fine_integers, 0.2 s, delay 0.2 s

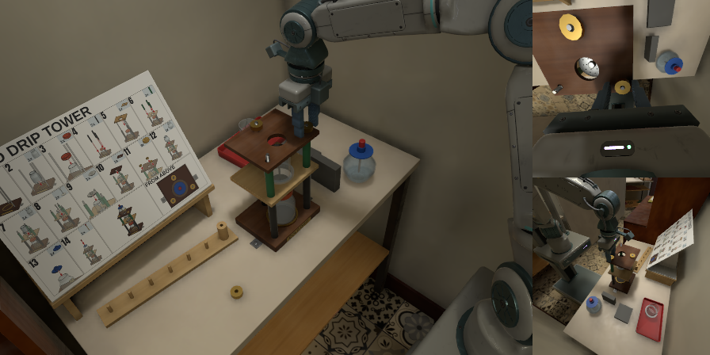R 568 -54 284, -1 0 -100, 6 -100 0, 37. Camera 88 473 844, 54 -46 -70, -69 -72 -7
56826,-5432,28431,-31397,-1015,86,3744

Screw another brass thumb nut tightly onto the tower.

56814,-5454,28418,-31387,-985,93,44
